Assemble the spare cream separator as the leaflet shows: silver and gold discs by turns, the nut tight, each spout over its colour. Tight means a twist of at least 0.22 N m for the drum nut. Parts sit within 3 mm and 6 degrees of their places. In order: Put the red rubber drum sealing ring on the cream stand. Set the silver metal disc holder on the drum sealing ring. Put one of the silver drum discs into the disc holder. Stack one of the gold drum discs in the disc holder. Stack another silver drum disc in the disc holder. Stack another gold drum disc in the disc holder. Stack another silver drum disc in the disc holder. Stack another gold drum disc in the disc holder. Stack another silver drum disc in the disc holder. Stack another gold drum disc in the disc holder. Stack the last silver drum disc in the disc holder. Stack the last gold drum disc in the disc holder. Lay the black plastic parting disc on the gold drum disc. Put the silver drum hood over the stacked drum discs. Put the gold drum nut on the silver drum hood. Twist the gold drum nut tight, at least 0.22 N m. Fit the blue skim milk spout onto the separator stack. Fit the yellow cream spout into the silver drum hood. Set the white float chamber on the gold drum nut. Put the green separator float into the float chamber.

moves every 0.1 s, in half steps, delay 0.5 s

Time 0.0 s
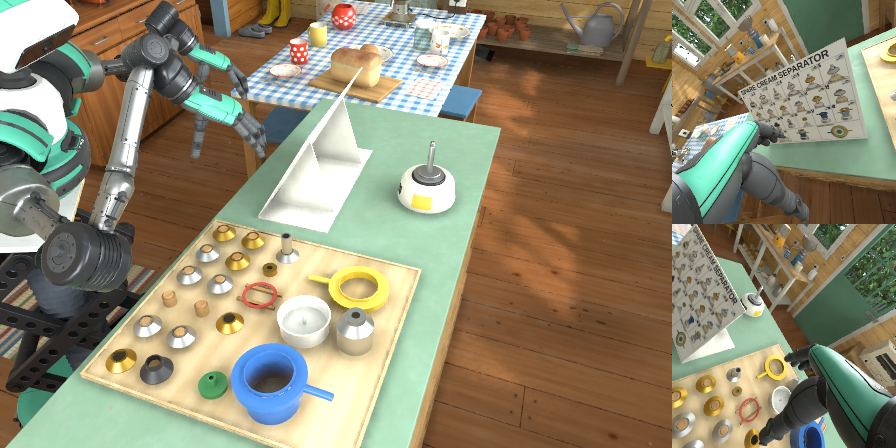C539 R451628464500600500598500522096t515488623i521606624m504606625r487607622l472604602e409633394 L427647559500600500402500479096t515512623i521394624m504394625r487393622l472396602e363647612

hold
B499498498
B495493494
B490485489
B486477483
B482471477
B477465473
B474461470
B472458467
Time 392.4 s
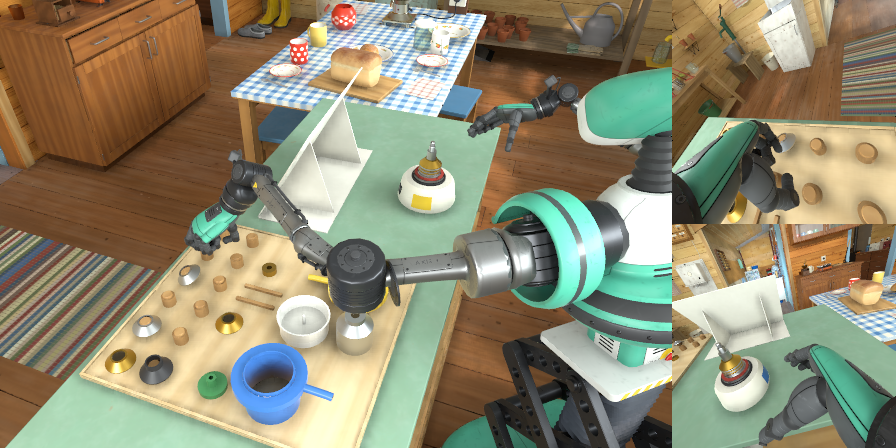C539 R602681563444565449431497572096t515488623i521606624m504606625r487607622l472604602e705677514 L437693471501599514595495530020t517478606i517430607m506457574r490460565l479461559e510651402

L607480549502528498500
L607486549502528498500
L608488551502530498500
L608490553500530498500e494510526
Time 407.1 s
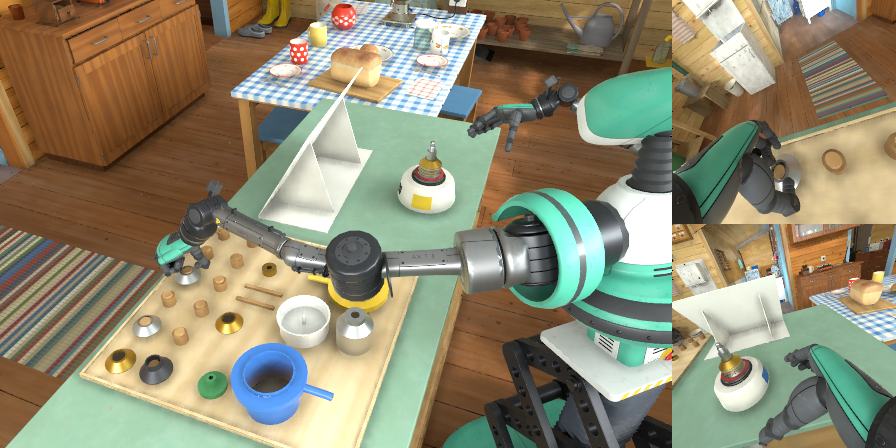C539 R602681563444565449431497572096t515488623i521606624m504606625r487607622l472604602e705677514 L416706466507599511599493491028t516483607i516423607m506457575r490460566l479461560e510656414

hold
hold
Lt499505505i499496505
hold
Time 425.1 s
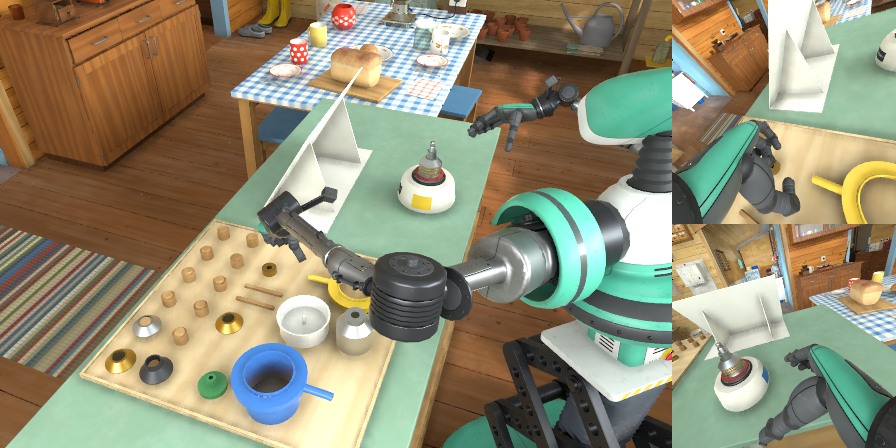C539 R603681563444565449431497572096t515488623i521606624m504606625r487607622l472604602e705677514 L477691462520598508541499409028t516483607i516423607m506457574r490460566l479461560e525628370

L425522429
L436520438498494502500
L459522461
L483524481
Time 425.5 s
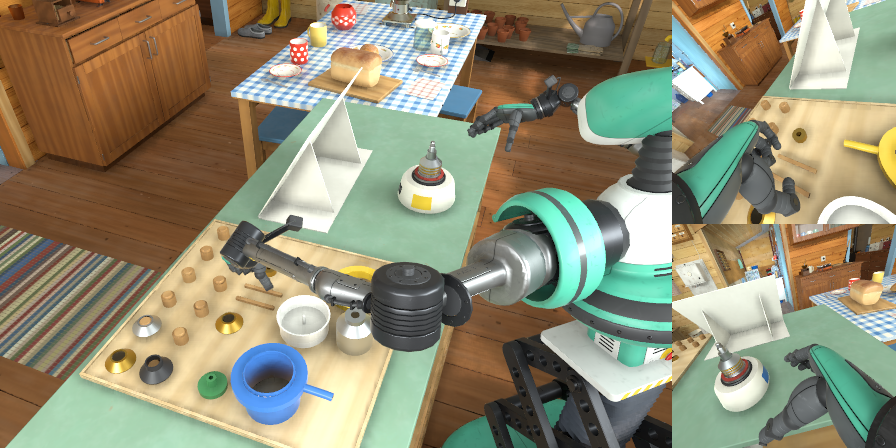C539 R603681563444565449431497572096t515488623i521606624m504606625r487607622l472604602e705677514 L460695446519598509545500411028t516483607i516423607m506457574r490460566l479461560e524632369

L496518494
hold
hold
hold
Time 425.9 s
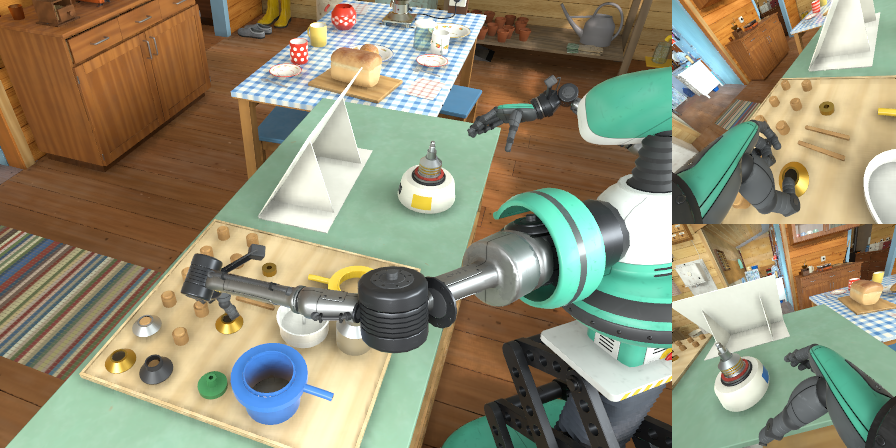C539 R602681563444565449431497572096t515488623i521606624m504606625r487607622l472604602e705677514 L445700432519598510549500413028t516483607i516423607m506457574r490460566l479461560e521637373

Lt499504504i499495504
hold
hold
Lt500502501i500499501
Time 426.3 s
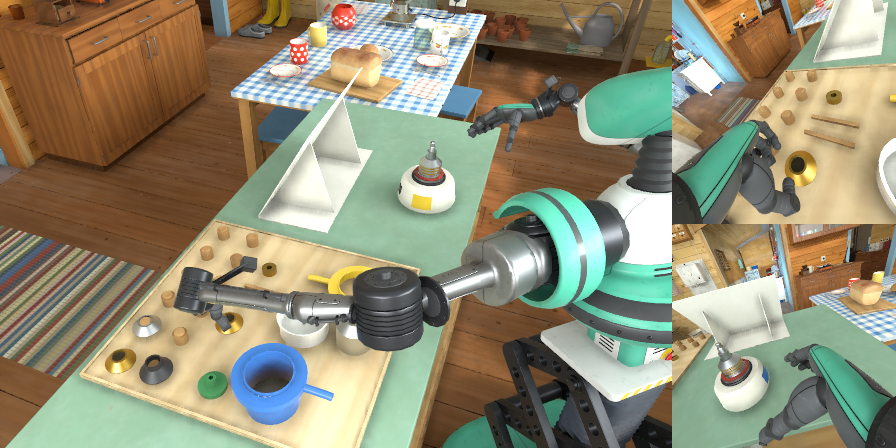C539 R603681563444565449431497572096t515488623i521606624m504606625r487607622l472604602e705677514 L442703430518598510550500413028t516483607i516423607m506457574r490460566l479461560e519639375

L506506502
L514518505
L517530509
L514538507
L510536505
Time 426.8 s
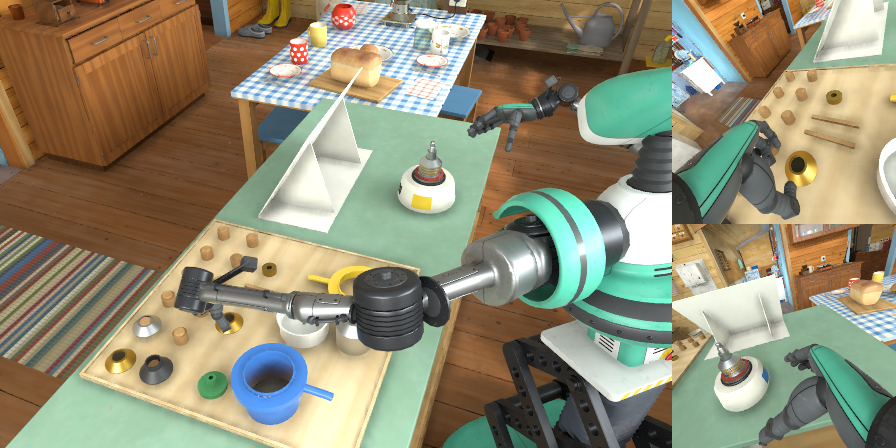C539 R603681563444565449431497572096t515488623i521606624m504606625r487607622l472604602e705677514 L442703429518598510550500413034t515487610i515419611m506457574r490460566l479461560e520639374

L504528502
L502516500
L500510498
hold
